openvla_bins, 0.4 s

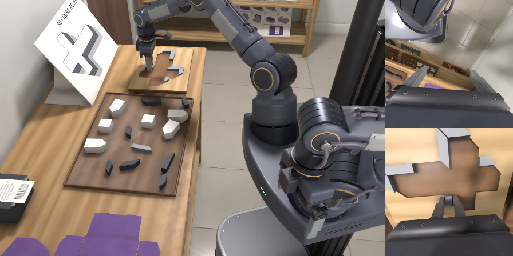R -177 -261 1578, 1 72 69, -9 69 -72, 22. L 206 157 750, 1 72 69, 26 66 -70, 110. Base. Camera 930, -1 -72 -69

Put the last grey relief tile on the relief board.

128 123 123 128 128 128 72 128 128 128 128 128 128 255 128 128 128
